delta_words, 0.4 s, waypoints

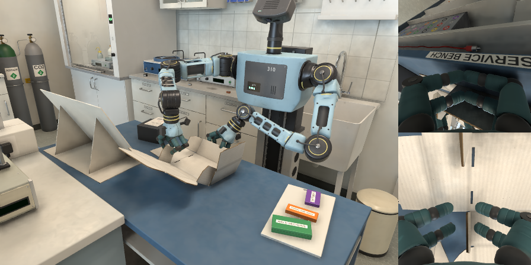R -103 487 984, 0 100 0, 69 0 -72, 29, tips 19 -23 109, 19 22 109, -19 22 109, -19 -22 109. L 55 520 1072, -63 77 -4, 47 35 -81, 0, tips 19 5 107, 19 -7 108, -19 -6 109, -19 6 108. Base. Camera 1407, 0 38 93, 100 -1 0

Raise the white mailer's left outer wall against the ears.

R down 1 tipaway 0 close 11t500506500i500495500m500495500r500505500 L down 2 tipaway 0t500501500i500500499m500500498r500500499 B500500500
